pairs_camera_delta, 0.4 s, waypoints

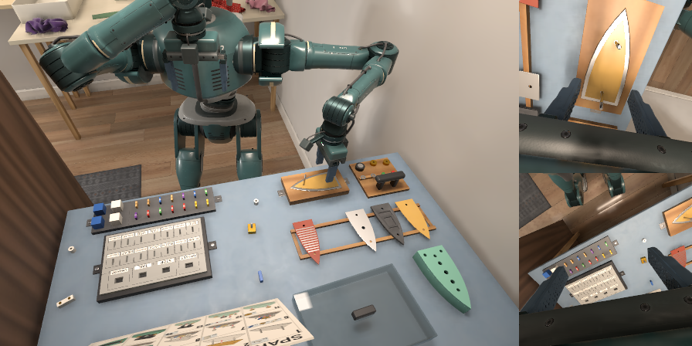R -146 -214 736, 0 67 74, 100 2 -2, 110. L 193 -11 900, 0 67 74, -25 -72 65, 65. Base. Camera 743, 0 -67 -74

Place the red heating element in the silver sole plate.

R: position x=+0 y=+0 z=+0 | L: position x=-10 y=+9 z=-35 rotation rx=+0.2 ry=-10.1 rz=-11.3 grip=+7 | base forward=+0 left=+1 turn_left=+0.0
